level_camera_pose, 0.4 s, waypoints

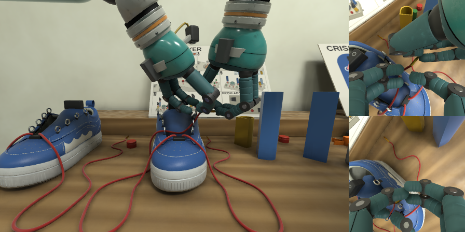R 90 46 299, -6 93 37, 70 31 -65, 0, tips 0 -6 129, 12 4 129, -12 5 130. L 47 41 292, 50 78 38, 58 2 -81, 8, tips 0 12 129, 12 -13 130, -12 -12 130. Base. Head 0 10. Camera 156, 0 17 98, 100 0 0
R523511325494593537570531435000t500500500i500500500m500500500 L512510323550578538558502419008t500500500i500500500m500500500 B500500500 E500500

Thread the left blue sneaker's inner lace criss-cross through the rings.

R523511325494592538570531435000t500501499i500499500m500499499 L516512323554577535557498418007t500501501i500502500m500502500 E501500
